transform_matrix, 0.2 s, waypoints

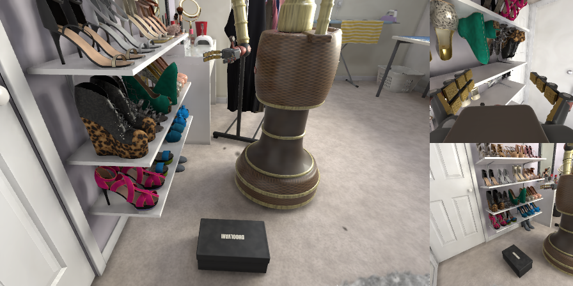R 425 -35 794, 63 77 -7, -77 63 -1, 132. Camera 350 1226 1039, 4 -85 -52, -100 -5 0
matrix: -0.038 -0.775 0.631 0.425 -0.057 0.632 0.773 -0.035 -0.998 -0.006 -0.069 0.794; gripper: 0.132

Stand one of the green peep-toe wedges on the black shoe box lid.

matrix: -0.038 -0.775 0.631 0.425 -0.059 0.632 0.772 -0.035 -0.998 -0.009 -0.070 0.769
